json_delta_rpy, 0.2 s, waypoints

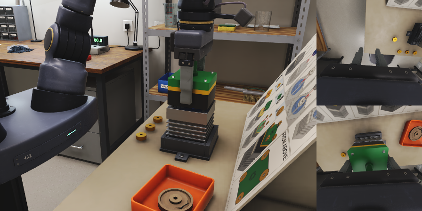R 510 76 123, 0 0 -100, 9 -100 0, 80. L 451 341 176, 0 0 -100, 9 -100 0, 34. Camera 691 -430 301, -42 83 -37, 89 46 0

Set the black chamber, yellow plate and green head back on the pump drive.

{"right": {"position": {"x": 0.0, "y": 0.0, "z": -8.0}, "rotation": {"roll": 0.1, "pitch": 0.0, "yaw": 0.5}, "grip": 0.87}, "left": {"position": {"x": 0.3, "y": -0.3, "z": -0.5}}}
